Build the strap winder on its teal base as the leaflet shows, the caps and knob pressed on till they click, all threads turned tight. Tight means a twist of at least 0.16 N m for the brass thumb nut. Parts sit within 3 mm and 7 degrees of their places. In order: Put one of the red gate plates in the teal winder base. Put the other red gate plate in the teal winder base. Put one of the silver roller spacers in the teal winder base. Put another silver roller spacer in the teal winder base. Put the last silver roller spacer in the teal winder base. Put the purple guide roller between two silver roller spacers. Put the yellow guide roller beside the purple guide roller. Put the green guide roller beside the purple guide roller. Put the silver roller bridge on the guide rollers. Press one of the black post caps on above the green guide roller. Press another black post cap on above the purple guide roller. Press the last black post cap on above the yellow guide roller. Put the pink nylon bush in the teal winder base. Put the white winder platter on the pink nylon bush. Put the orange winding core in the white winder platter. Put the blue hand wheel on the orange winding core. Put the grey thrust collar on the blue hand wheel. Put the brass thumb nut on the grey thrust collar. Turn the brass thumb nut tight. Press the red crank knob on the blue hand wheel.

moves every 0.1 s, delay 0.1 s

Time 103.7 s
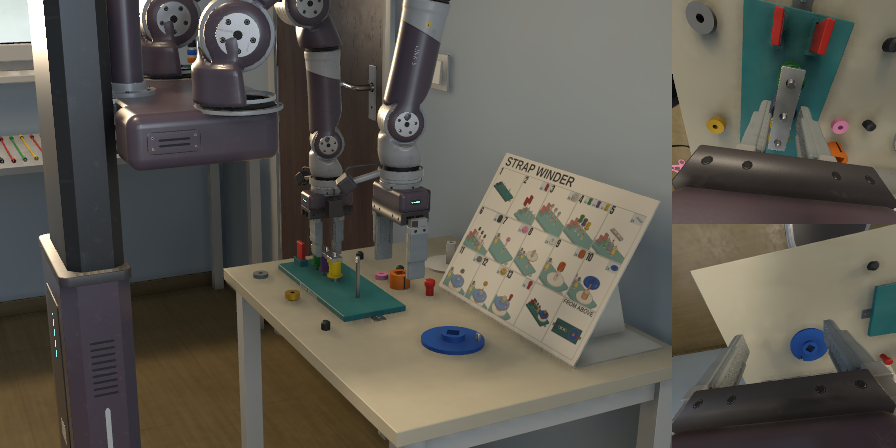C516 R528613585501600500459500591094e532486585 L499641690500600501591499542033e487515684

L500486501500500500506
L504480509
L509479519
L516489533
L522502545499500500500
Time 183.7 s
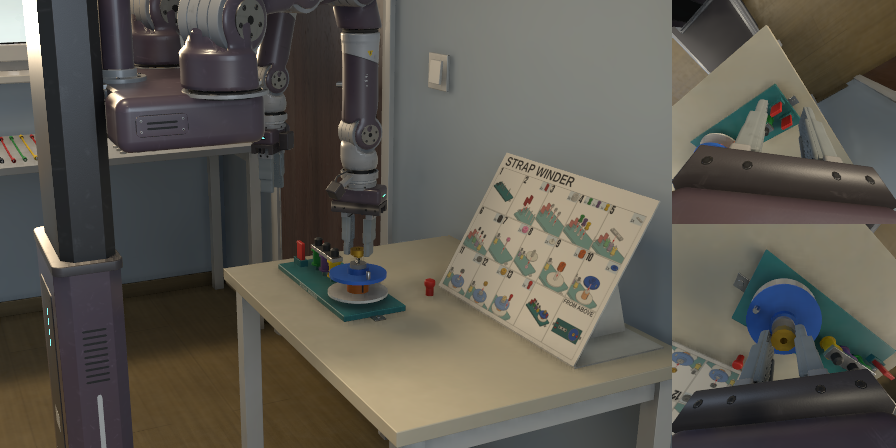C516 R515631657500600500406500535029e508505649 L469613714501600499534500594041e474487719

R500503499
R500503499
R500503499
R500504499
R500499499
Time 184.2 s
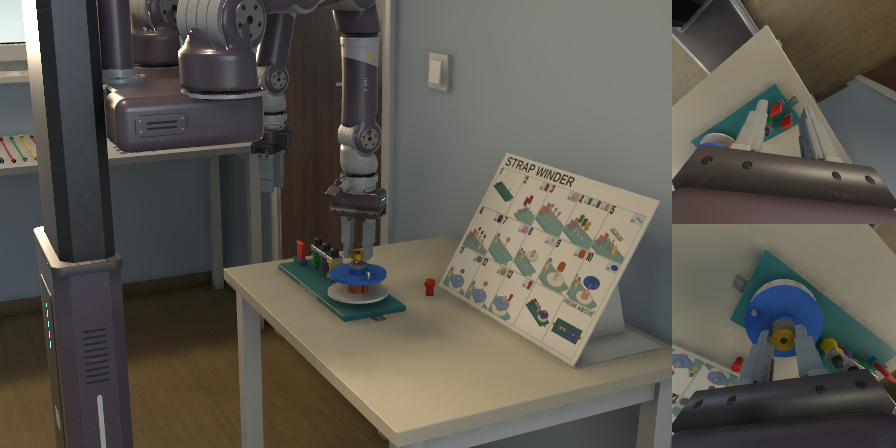C516 R514633657500600500406500535029e508506649 L469613714501600499534500594041e474487719

hold
hold
hold
hold
hold
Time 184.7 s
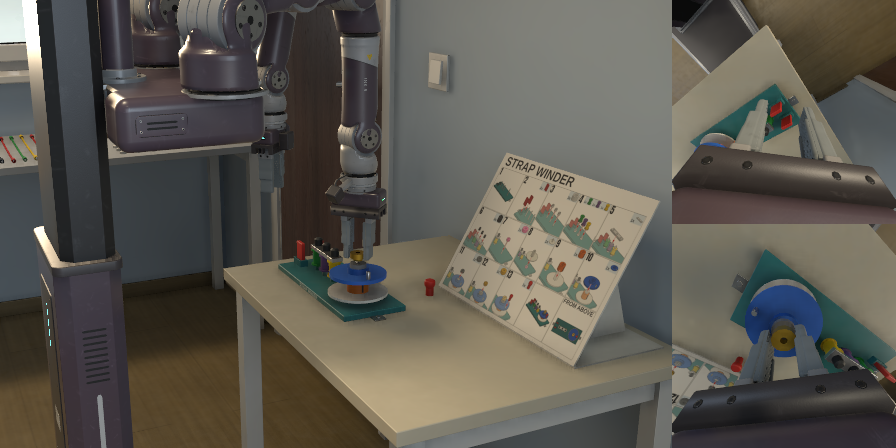C516 R514633657500600500406500535029e508506649 L469613714501600499534500594041e474487719

R500500499500522500500
R500500499500544499500
R500500500499551499500
R500500500499552500500
R500500500500552499500
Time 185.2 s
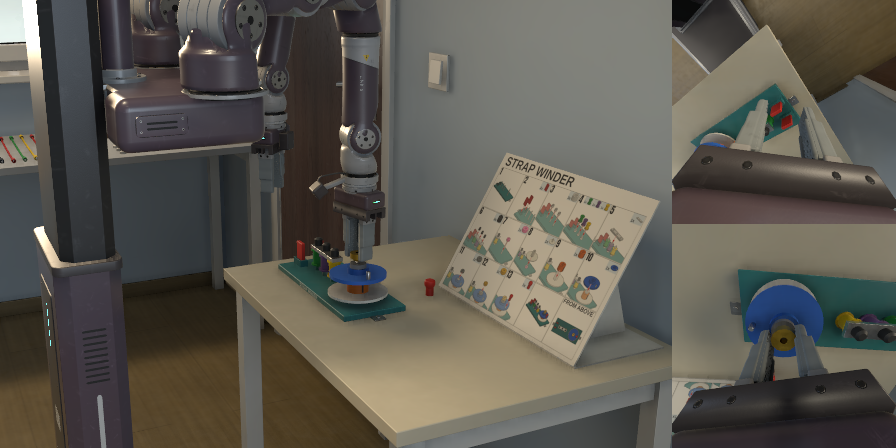C516 R515633657500600500444500583029e508506650 L470613714501600500534500594041e474487719

R499500500500552499500
R499500501500552499500
R499500501500552500500
R499500501500552500500
R499500502500552500500
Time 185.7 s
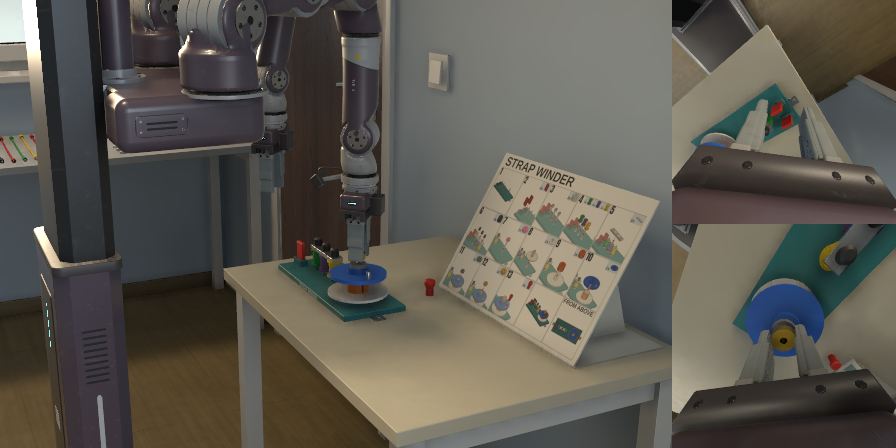C516 R515633656500600500548500588029e509506650 L469613714501600500534500594041e474487719

R499500502500552500500
R500500503500552500500
R500500503500552500500
R500500503500552500500
R501500503500552499500
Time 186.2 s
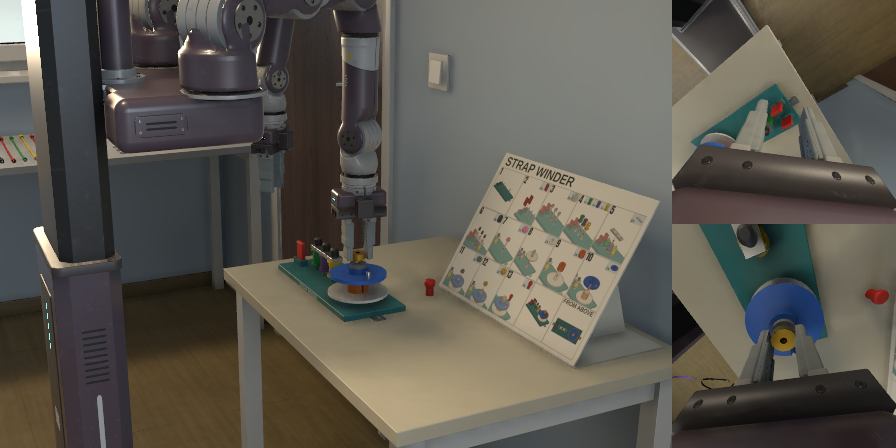C516 R514633656500600500598500517029e509506650 L469613714501600500534500594041e474487719

R501500503500549499500
R501500504501530499500
R501500504501510499500
hold
hold
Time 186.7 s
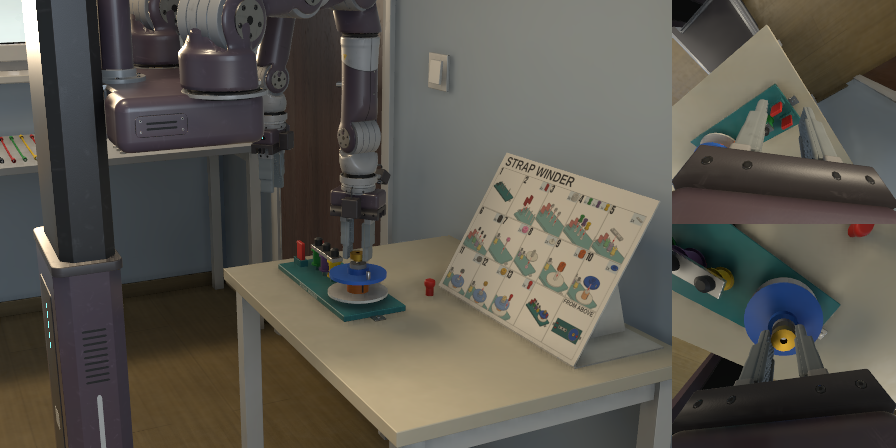C516 R514633656500600499592500462029e509506650 L470613714501600500534500594041e474487719

R499499500500500500500
hold
hold
hold
R499499499
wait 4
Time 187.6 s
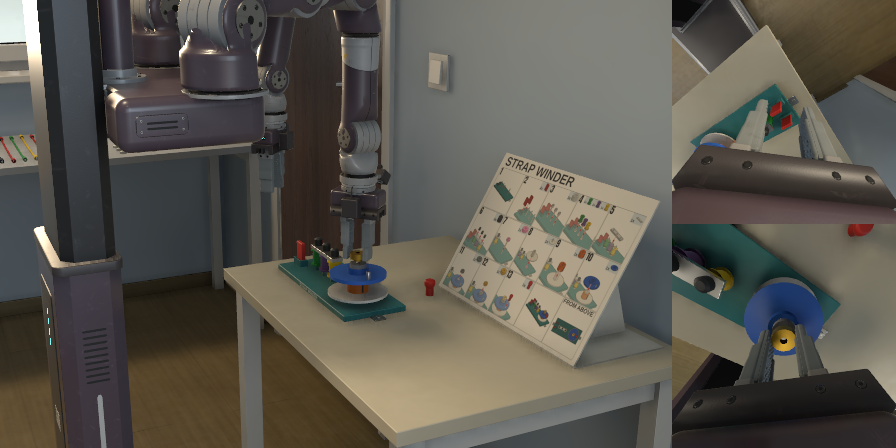C516 R514633656500600499592500461029e508506650 L469613714501600499534500594041e474487719

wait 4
R500500501501500500510
R501500503501496499500
R502500503501475499500
R500500500500454500500
R499500499500444501500
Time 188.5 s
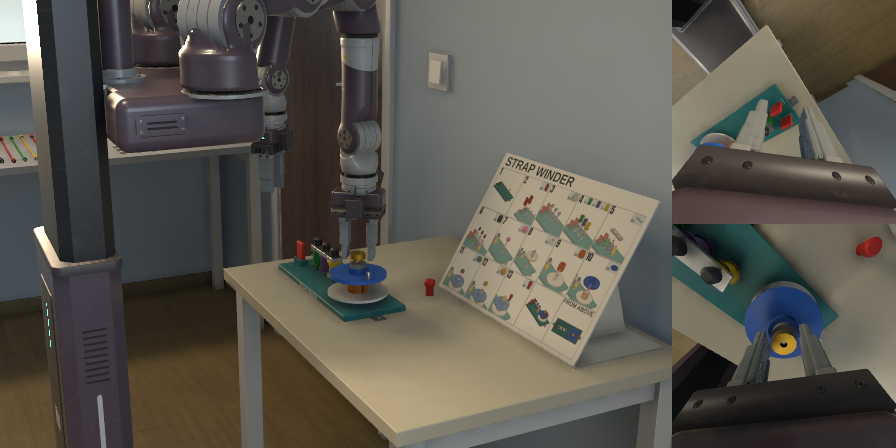C516 R515633657500600500599500487039e508506650 L469613714501600499534500594041e474487719

R499500498500442501500
R500499498501443500500
R499499498501443500500
R499499498500443500500
R499499498500443500500
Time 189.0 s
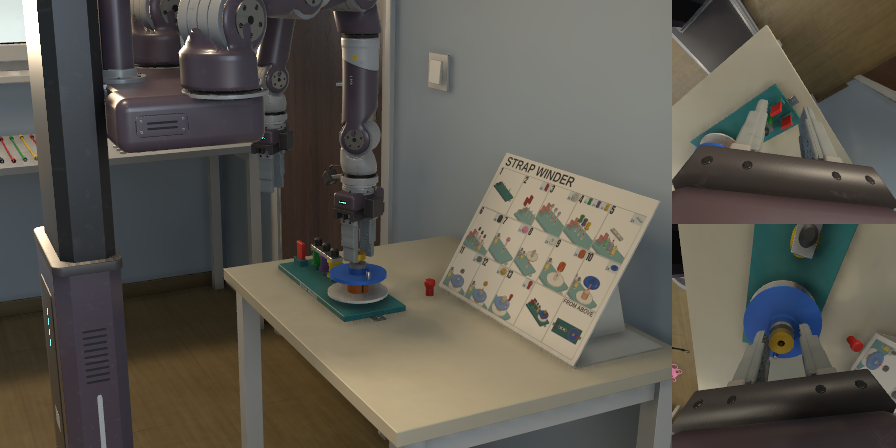C516 R515633657500600500556500583039e508506650 L469613714501600499534500594041e474487719

R499499498500442501500
R499500498500443501500
R499500498500443500500
R499499498500443500500
R499499498500443500500
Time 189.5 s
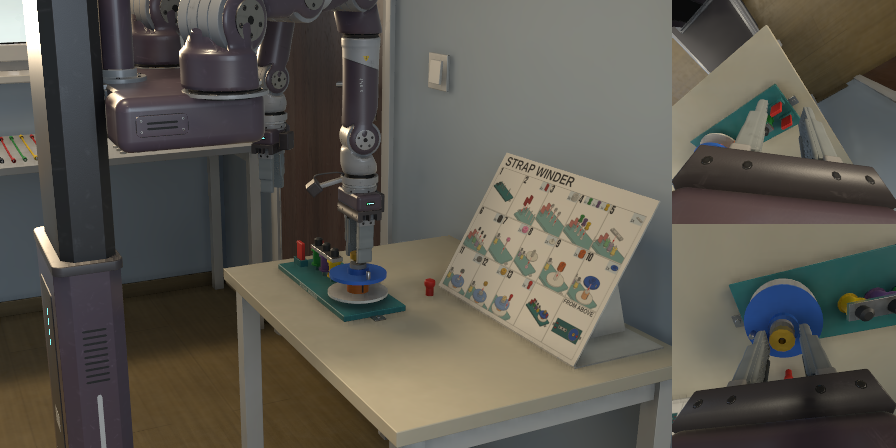C516 R515633657500600500451500587039e509506650 L469613714501600499534500594041e474487719

R499500498500443500500
R499500498500443501500
R499499498500443501500
R499499499501443500500
R499499499501443500500
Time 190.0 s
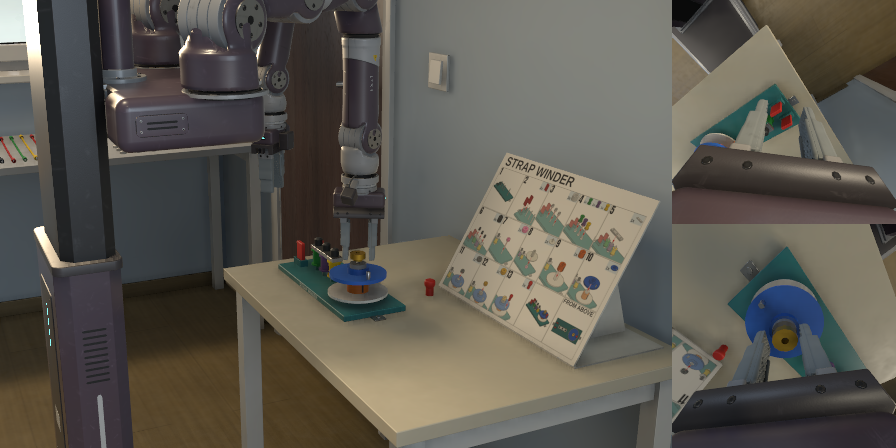C516 R515633657500600500400500495039e509506650 L469613714501600499534500594041e474487719

R500499499500443500500
R501499499500443500500
R500499499500442500500
R499500499500443500500
R500499499501443500500
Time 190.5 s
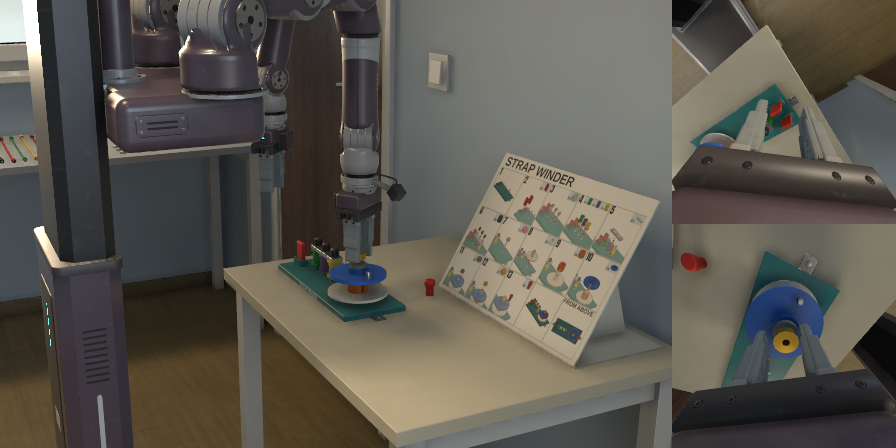C516 R515633657500600500460500408039e508506650 L469613714501600499534500594041e474487719

R500499499501443501500
R499499498500443501500
R499500498500447500461
R500500499500467500500
R500499499
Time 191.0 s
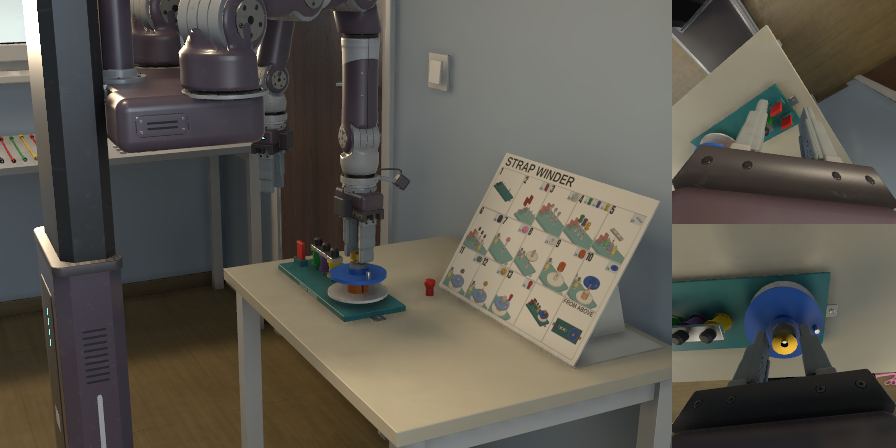C516 R515633657500600500558500418039e509506650 L469613714501600499534500594041e474487719

hold
hold
hold
R499499498500504500500
R499499498500524500500
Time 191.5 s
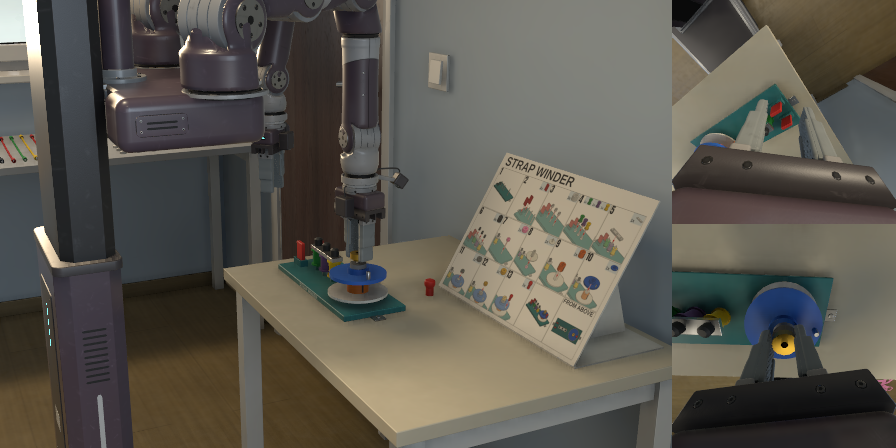C516 R515633657500600500560500420028e509506650 L469613714501600499534500594041e474487719

R499499499500546500500
R498499499500556500500
R498499499500558499500
R499499500500558499500
R498499501500559499500
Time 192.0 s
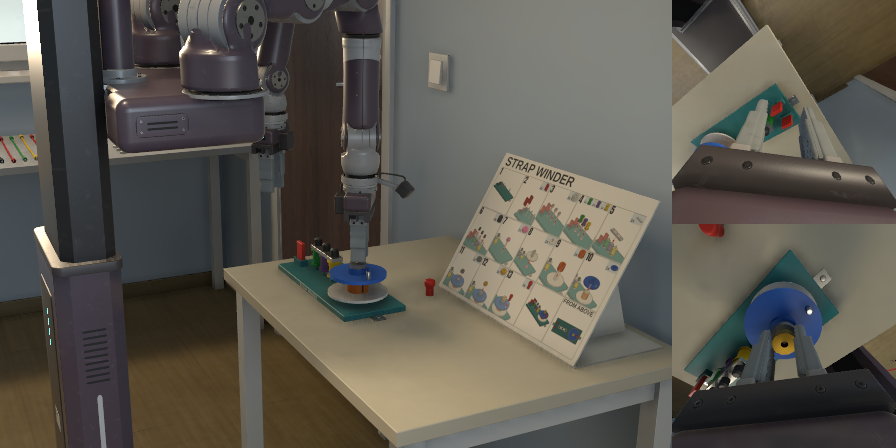C516 R515633657500600500474500403027e509506650 L470613714501600500534500594041e474487719

R499499501500558499500
R499499502500558499500
R499499502500558499500
R499499503500558499500
R500499503501558499500
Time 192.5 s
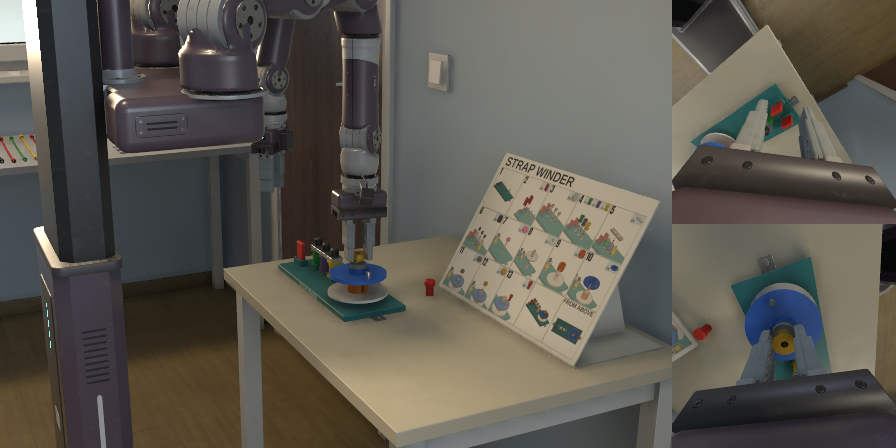C516 R514633656499600499402499480027e509506650 L469613714501600500534500594041e474487719

R501499504501558499500
R501499504500558499500
R502499504500558498500
R502499503500559498500
R503500503500558498500
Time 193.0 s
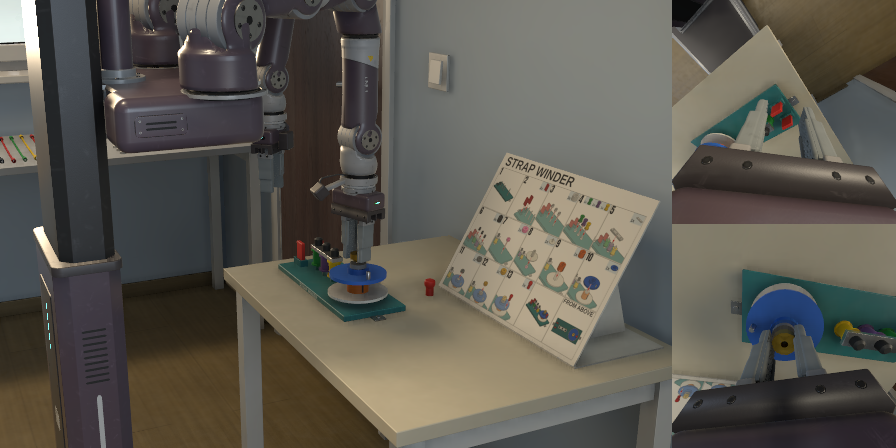C516 R514633656499600499438500579027e509507650 L469613714501600500534500594041e474487719

R503500503500558498500
R503500502500558498500
R503499502500558498500
R503499501499558498500
R503499501499558498500
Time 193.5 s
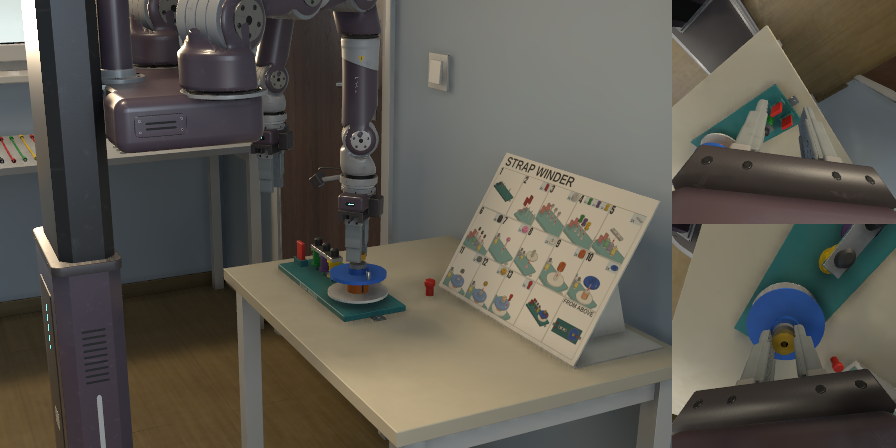C516 R514633657498600500543501590027e509507650 L469613714501600500534500594041e474487719

R503499500499559498500
R503499500499558498500
R502499500499558498500
R502499499499558499500
R501499499500554499500
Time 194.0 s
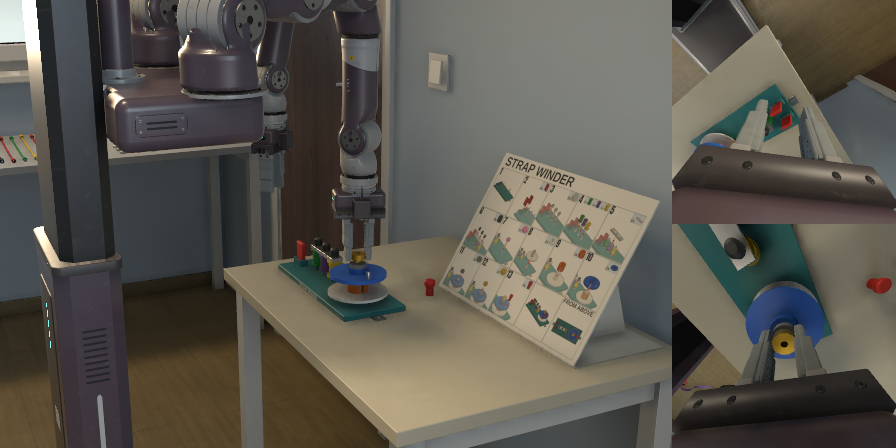C516 R514633657499600500600501502027e509507650 L470613714501600499534500594041e474487719

R501499499500534499500
hold
R500499499500502499500
hold
hold
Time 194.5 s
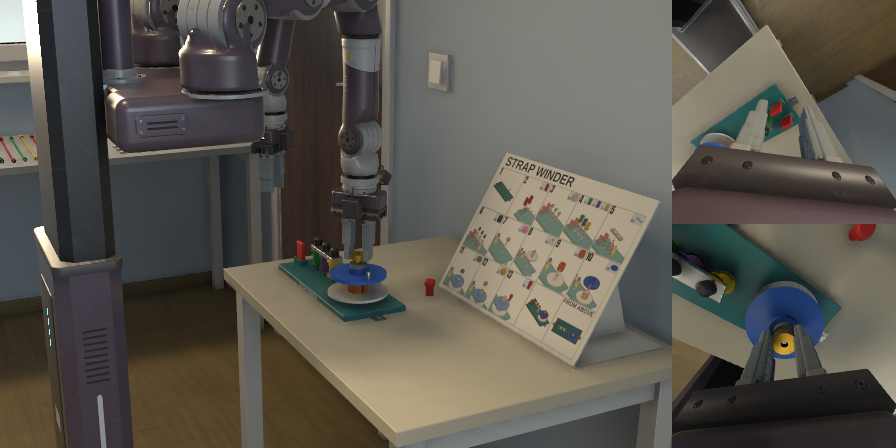C516 R514633657499600500592501461027e509507650 L469613714501600499534500594041e474487719

R500499499500500499512
R500499499499496499500
R500499499499475499500
R499500499500454500500
R499500498500444500500
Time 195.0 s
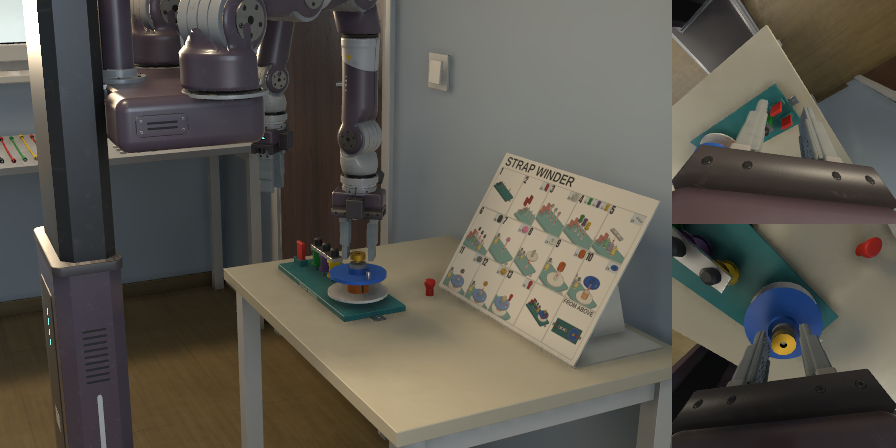C516 R515633657500600500600500497039e508507650 L469613714501600499534500594041e474487719

R499499498500442500500
R499499498500443501500
R499499498500443501500
R499499498500443501500
R499500498500443500500
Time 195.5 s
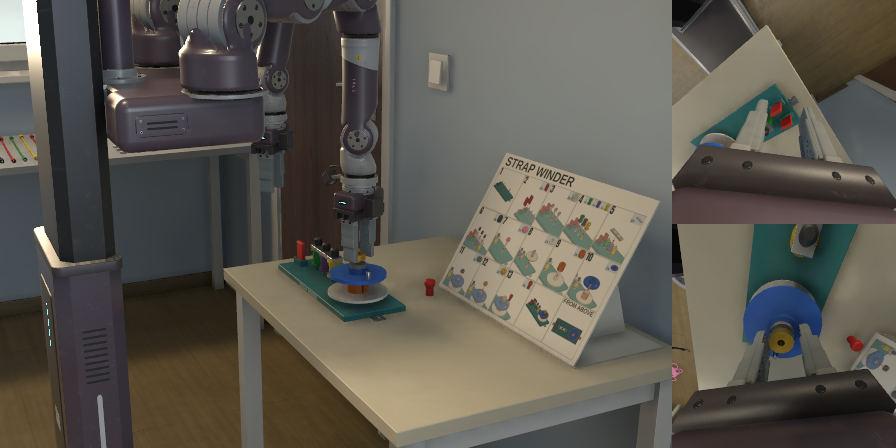C516 R515633657500600500556500583039e509506650 L469613714501600499534500594041e474487719

R499500498500443500500
R499499499500443501500
R499499498500443501500
R499500498500443500500
R499500498500443500500
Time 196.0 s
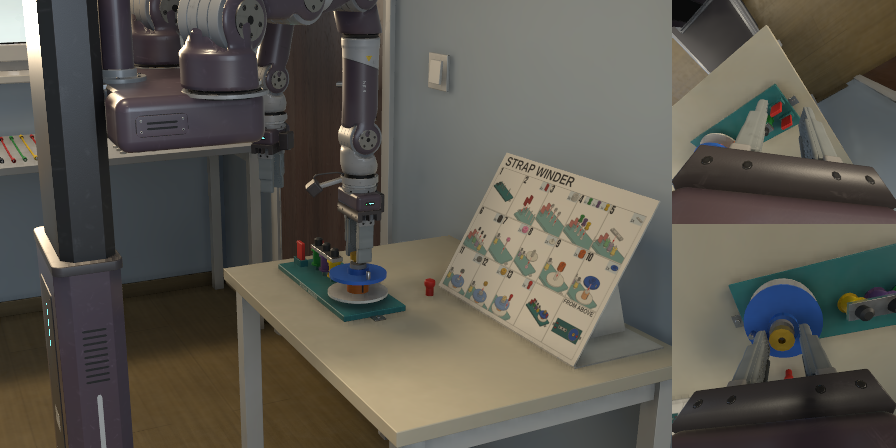C516 R515633657500600500451500587039e509507651 L469613714501600499534500594041e474487719

R499499498500443501500
R499499498500443500500
R499499498500442500500
R499499499500442500500
R500499499500443500500
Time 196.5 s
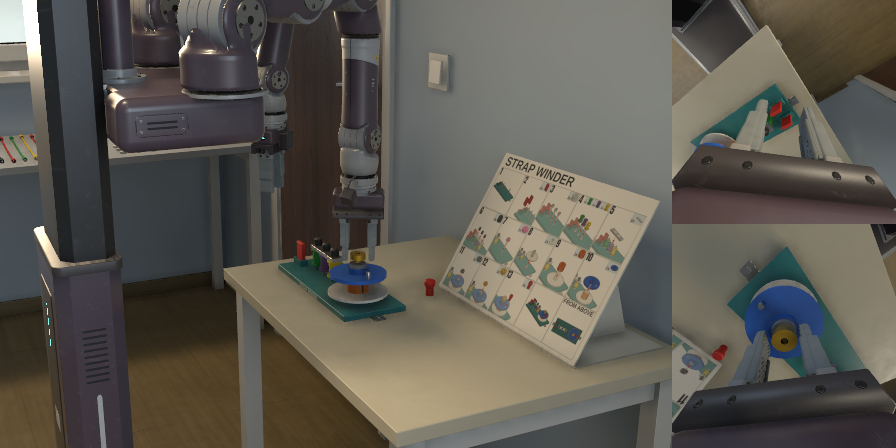C516 R514633657500600500400500495039e509507650 L469613714501600499534500594041e474487719

R500499499500443500500
R500499500501443500500
R499500499501443500500
R500500499500443500500
R500499499500443500500
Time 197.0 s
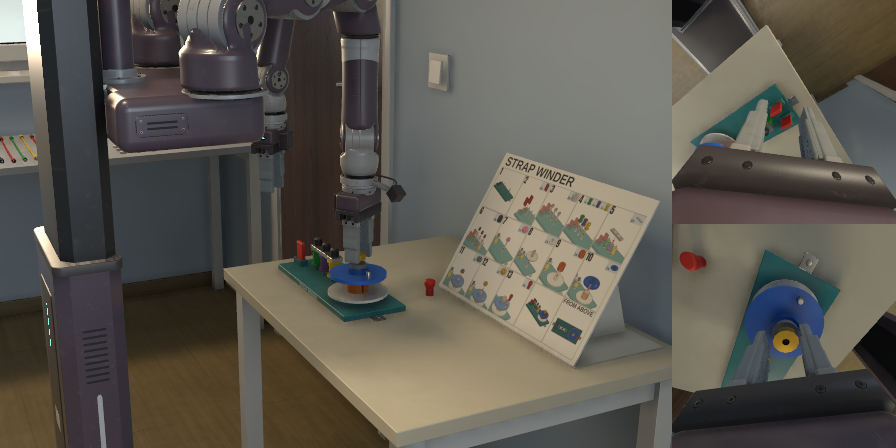C516 R514634657500600500460500408039e508507650 L469613714501600499534500594041e474487719

R499499499500443501500
R499499499501443501500
R500499499501447501461
R500499498500467500500
hold
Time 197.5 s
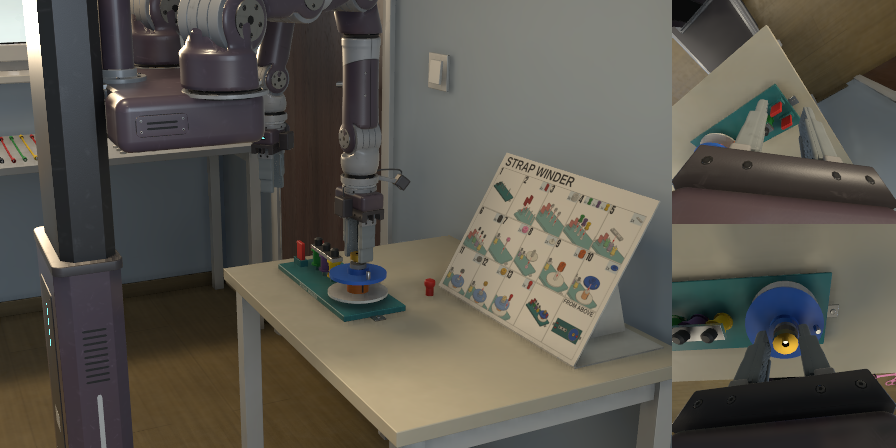C516 R515633657500600500558500418028e509506650 L469613714501600499534500594041e474487719

hold
R499500499500505500500
R499500499500525500500
R499500499500547500500
R498500499500557499500
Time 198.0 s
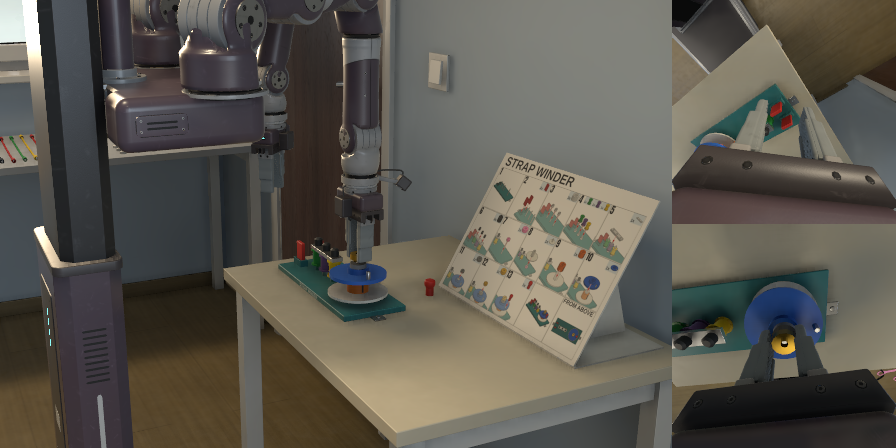C516 R515633657500600500539500408028e509506650 L469613714501600500534500594041e474487719

R498500500500559499500
R498500501500559499500
R498500501500559499500
R498500502500559499500
R499500502500559499500
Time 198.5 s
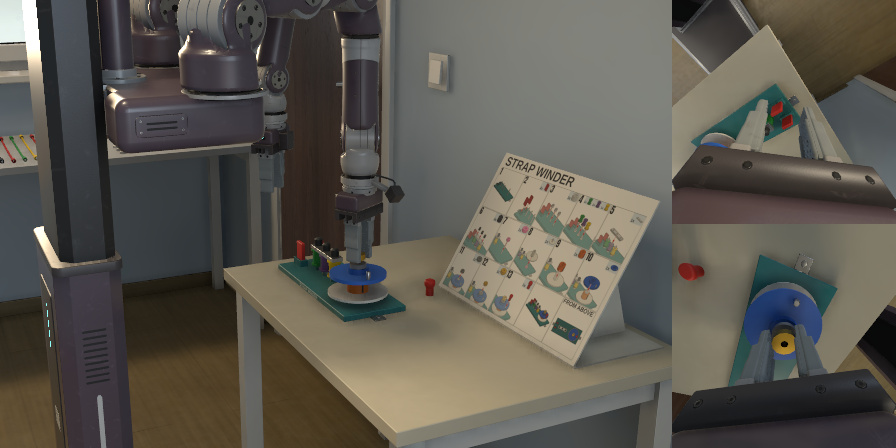C516 R515633656500600500435500424028e509507650 L469613714501600500534500594041e474487719

R500500502501559499500
R500500503501559499500
R500500503500559499500
R501500503500559499500
R501500503501559499500
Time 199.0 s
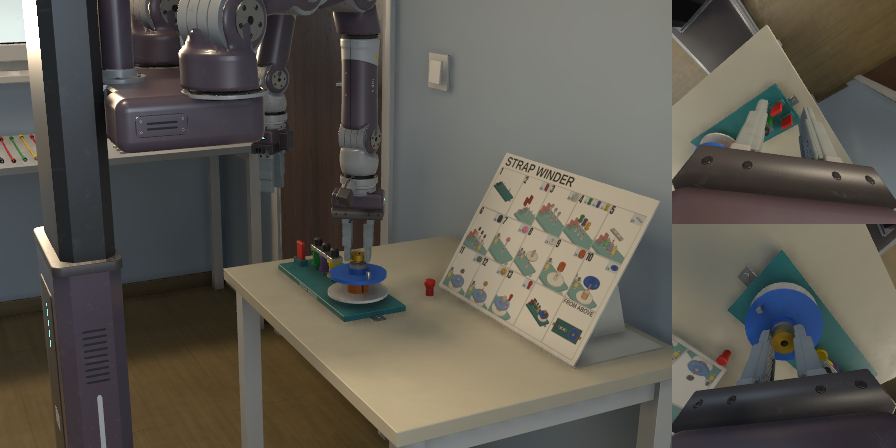C516 R514633656499600499403500523027e508507650 L469613714501600500534500594041e474487719

R501500503501559498500
R502500503500559498500
R502500503500559498500
R502500503500559498500
R503500502500559498500
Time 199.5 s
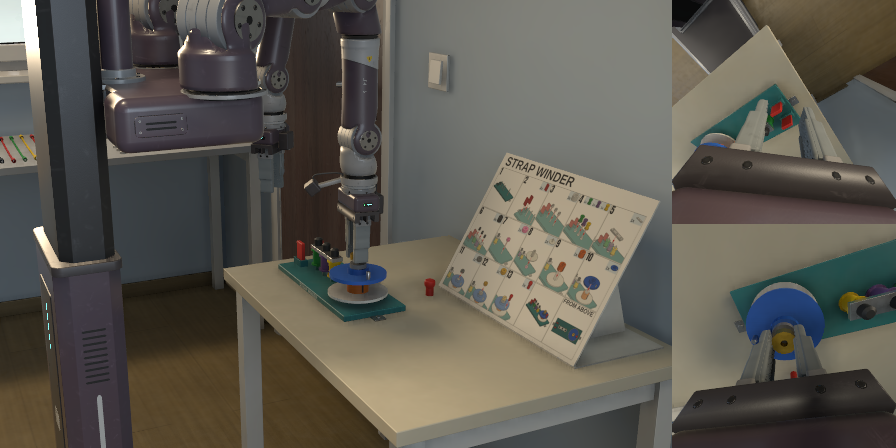C516 R514634657499600500477500597027e509507650 L469613714501600500534500594041e474487719

R503500502500559498500
R503500502500559498500
R503500501500559498500
R503500501500559498500
R503500501499559498500
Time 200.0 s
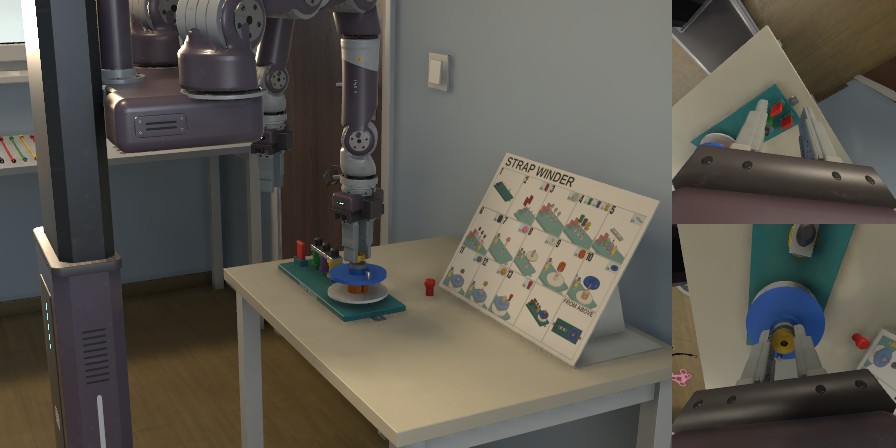C516 R514634657499600500577501564027e509507650 L469613714501600500534500594041e474487719

R502500501499559498500
R502500501500559498500
R502500500500555499500
R501500500500535499500
hold
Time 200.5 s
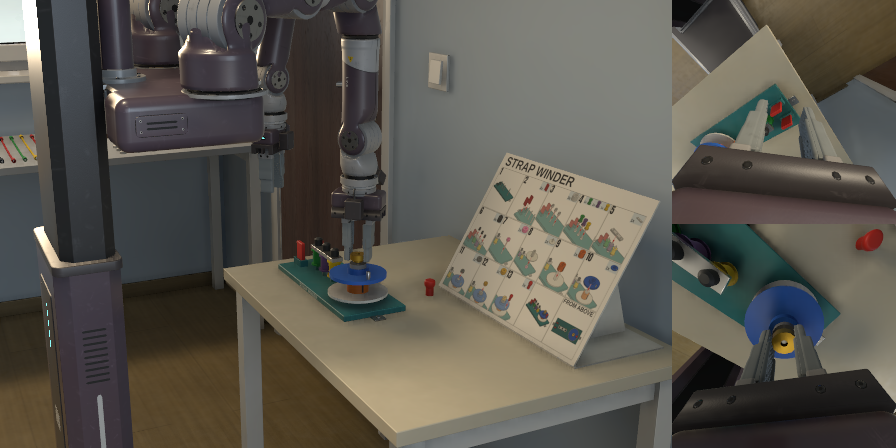C516 R514634657500600500594500467027e509507650 L469613714501600499534500594041e474487719

hold
R499499499500500500500
hold
hold
hold
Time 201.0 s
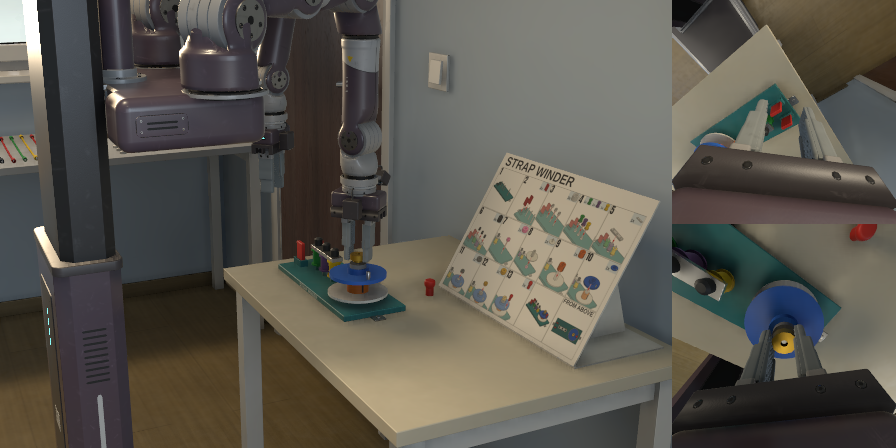C516 R514634657500600500593500463027e509507650 L470613714501600500534500594041e474487719

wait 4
R499499499500500500512
R500499500
R501500500500496499500
R500500499500475499500
R499499499500454500500
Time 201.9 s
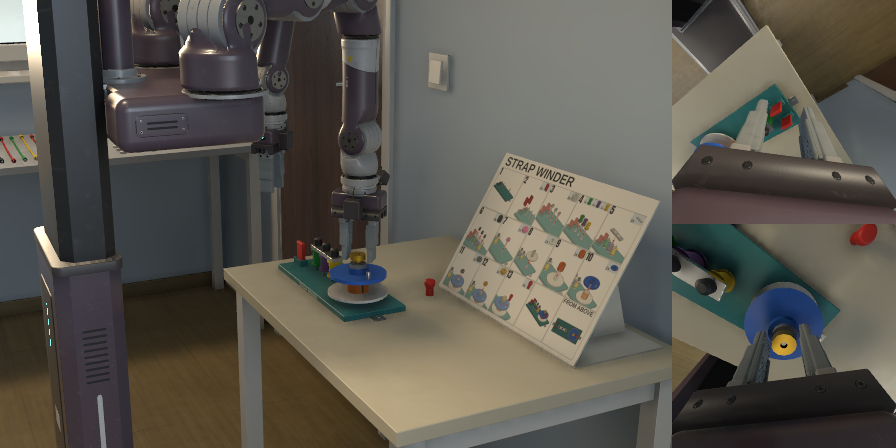C516 R515634657500600500596500470039e509507650 L469613714501600499534500594041e474487719

R499499498500444500500
R499500498500442500500
R499500498500443500500
R499499498500443501500
R499499498500443501500
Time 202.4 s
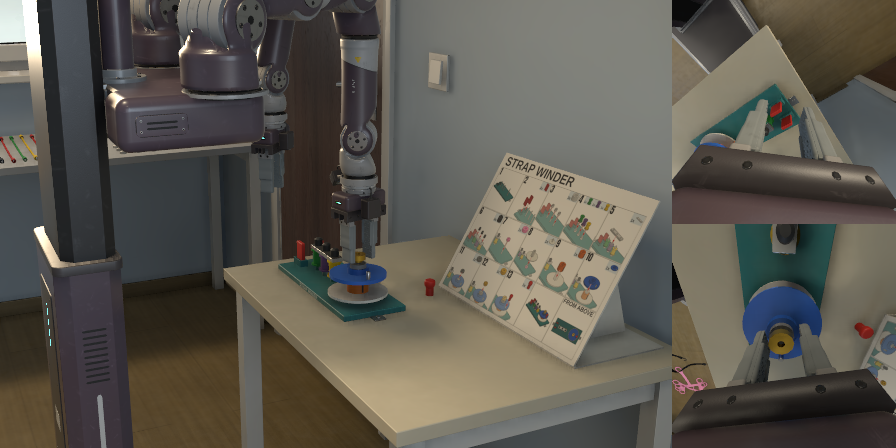C516 R515634658501600500564500577039e508507650 L469613714501600499534500594041e474487719

R499500498500443500500
R499499498500443500500
R499499498500443501500
R500499498500443501500
R500500498500443500500
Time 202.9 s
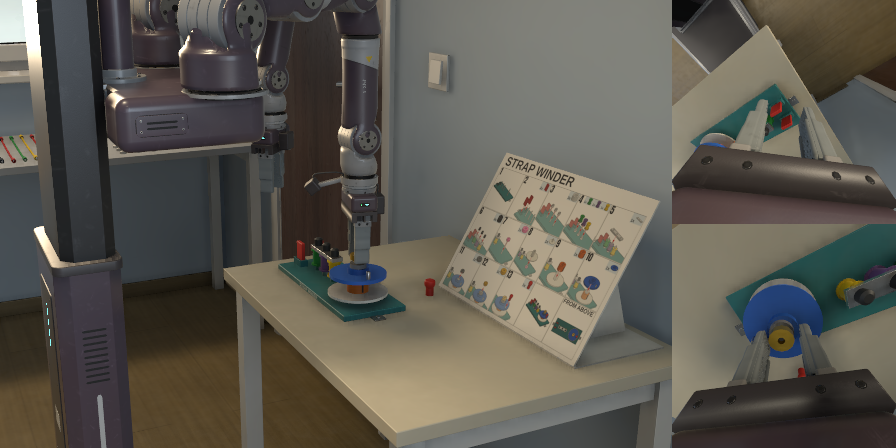C516 R515634657500600500470500595039e509507650 L469613714501600499534500594041e474487719

R499500499500443500500
R498499499500442500500
R499499498500443500500
R499499498500443500500
R500499499500443500500
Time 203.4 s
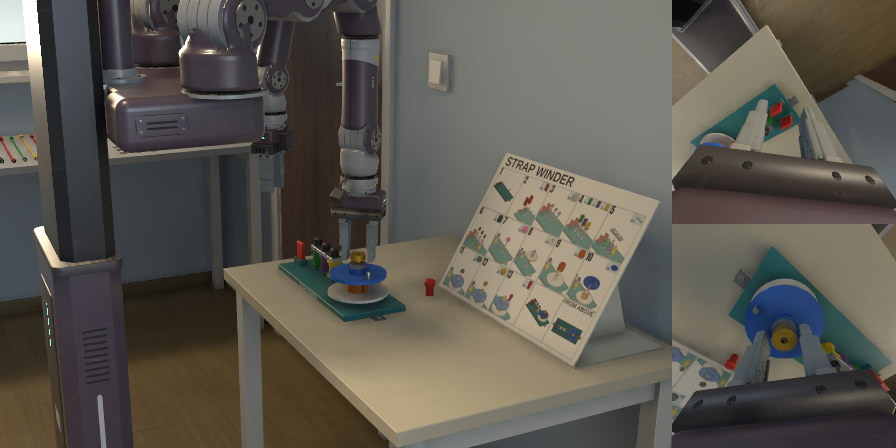C516 R514634657500600500400500505039e509507650 L469613714501600499534500594041e474487719

R500499499500443500500
R500499499500443500500
R500499499500443500500
R499500499500443500500
R499500499501443500500
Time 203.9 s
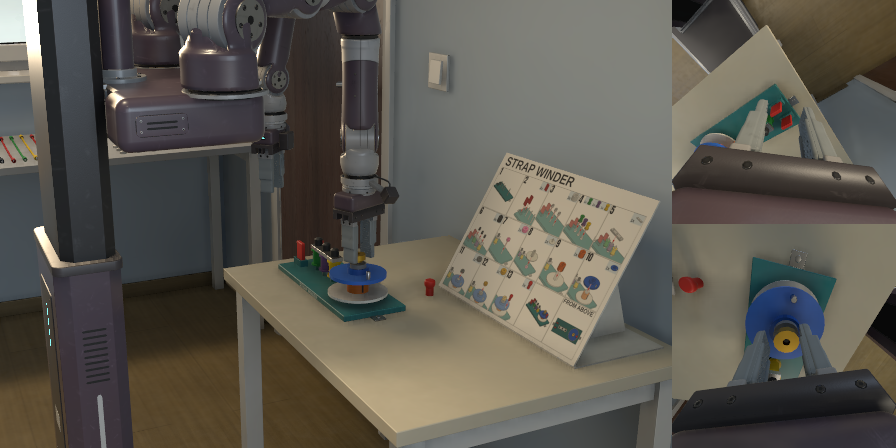C516 R515634657500600500442500419039e508507650 L469613714501600499534500594041e474487719

R500499499501442501500
R499499499500443500500
R499499499500443500500
R500499499500447500461
R500500498500467500500
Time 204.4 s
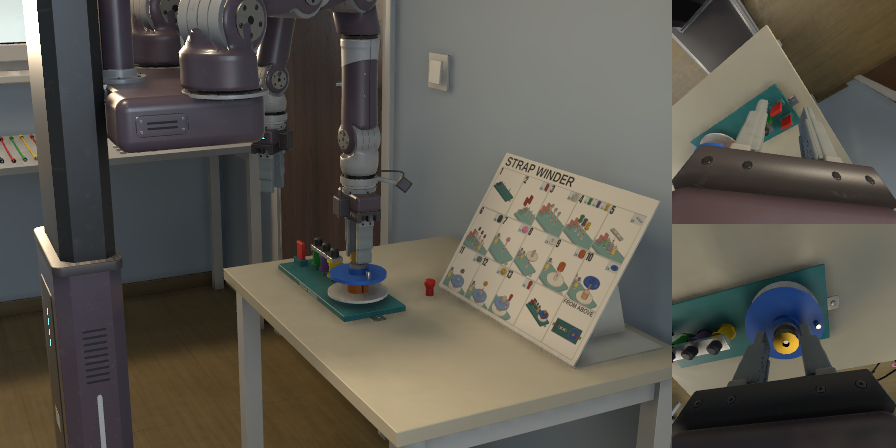C516 R515634657500600500554499416028e508507650 L469613714501600499534500594041e474487719

hold
R499500499
R499500499501505501500
R499500499501525500500
R499500499500547500500
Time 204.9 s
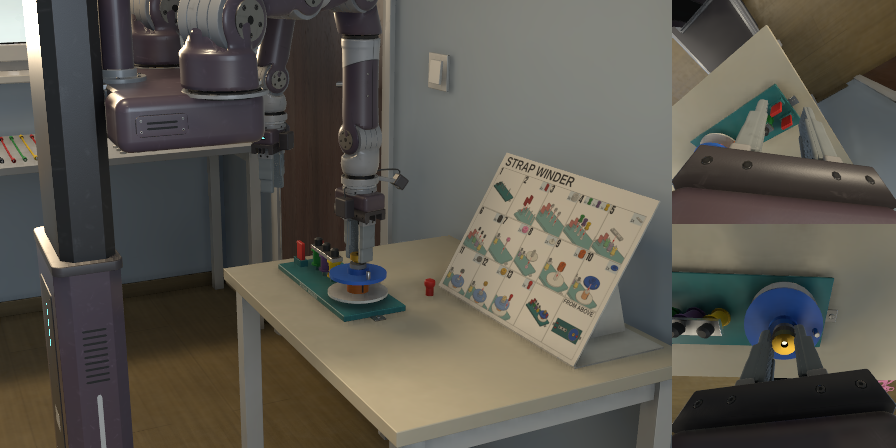C516 R515634657500600500556500417027e509507650 L469613714501600499534500594041e474487719

R498500499500557500500
R498500500500559499500
R498500501500559499500
R498500502500559499500
R498500502500559500500
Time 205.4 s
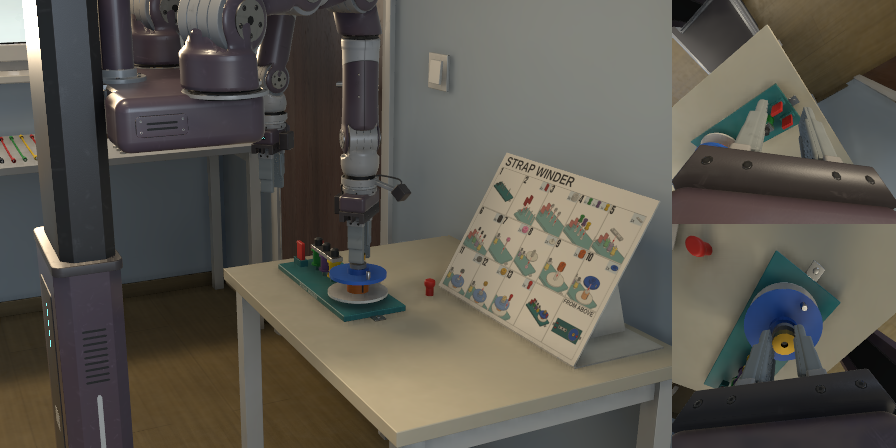C516 R515634656500600500455500411027e508507650 L470613714501600500534500594041e474487719

R499500503500559500500
R499500504501559499500
R500500504501560499500
R500500505501560499500
R501500505501559499500
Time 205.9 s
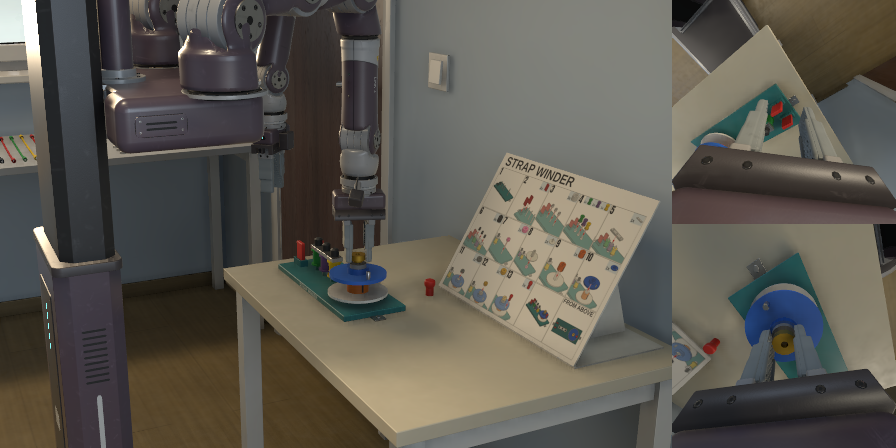C516 R514634656499600499401500512027e508507650 L470613714501600500534500594041e474487719

R502500505501559498500
R502500505501559498500
R503500505501559498500
R504500505501559498500
R504500504501559497500
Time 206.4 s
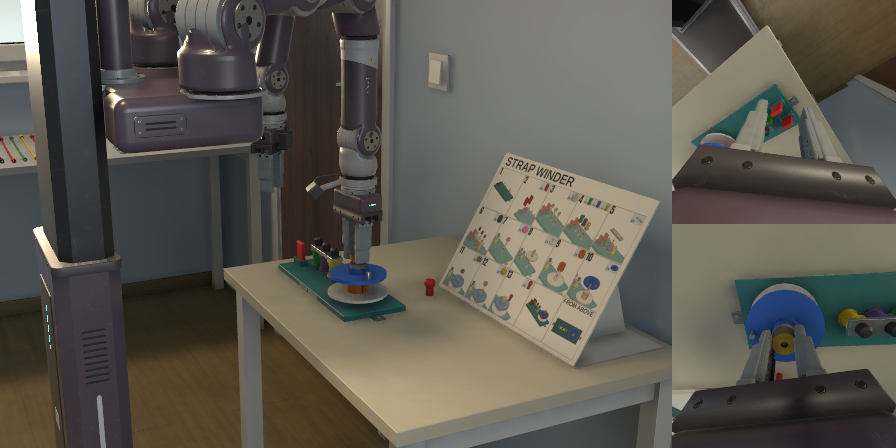C516 R513634656499600499456500590027e508507650 L469613714501600500534500594041e474487719

R504500503500559497500
R505500503500559498500
R505500502500560498500
R505500501500560498500
R504500501500559498500
